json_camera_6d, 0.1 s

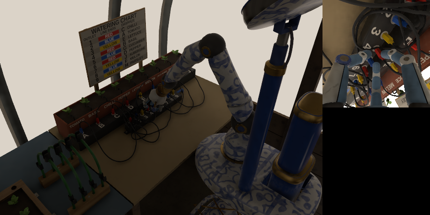R -55 -6 1558, -36 46 81, -64 -76 14, 24, tips 0 -20 147, 17 10 147, -17 10 147. Base. Camera 1037, -1 -79 -62
{"arm": {"position": [-0.055, -0.006, 1.558], "rotation": [-0.681, 0.462, -0.569, -0.635, -0.758, 0.145], "gripper": 0.024, "thumb": [0.000, -0.020, 0.147], "index": [0.017, 0.010, 0.147], "middle": [-0.017, 0.010, 0.147]}, "base": [0.000, 0.000, 0.000]}

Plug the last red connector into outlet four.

{"arm": {"position": [-0.047, 0.005, 1.546], "rotation": [-0.653, 0.484, -0.583, -0.689, -0.699, 0.192], "gripper": 0.024, "thumb": [0.000, -0.020, 0.147], "index": [0.018, 0.010, 0.147], "middle": [-0.018, 0.010, 0.147]}, "base": [0.000, 0.000, 0.000]}
